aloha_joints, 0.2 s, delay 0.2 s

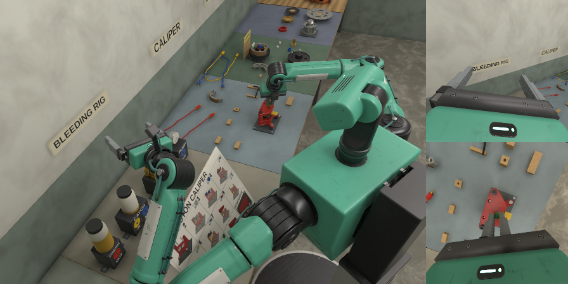R joints 86 50 -86 107 -110 91 87, 616 -272 135, 26 -15 -95, -50 -87 0, 12. L joints 9 75 45 141 58 -76 -150, 443 438 499, 99 9 -7, 7 -97 -22, 110. Torso joints 629. Base. Camera -224 613 1099, 59 -39 -71, -60 -80 -6
[0.155, 1.303, 0.784, 2.467, 1.006, -1.334, -2.610, 1.00, 1.503, 0.868, -1.494, 1.872, -1.914, 1.587, 1.519, 0.11, 0.629, 0.000, 0.000, 0.000]

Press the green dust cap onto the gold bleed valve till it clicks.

[0.156, 1.305, 0.785, 2.466, 1.008, -1.335, -2.610, 1.00, 1.507, 0.868, -1.489, 1.869, -1.899, 1.595, 1.514, 0.00, 0.628, 0.000, 0.000, 0.000]
